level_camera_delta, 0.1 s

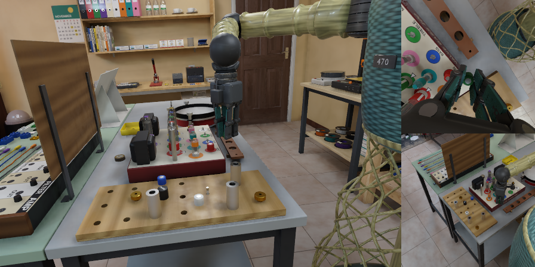R 66 244 702, 0 100 0, 67 0 -74, 19. Base. Camera 361, -2 33 94, 100 6 0

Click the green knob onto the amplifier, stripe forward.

R479491546501501500492 B500500500
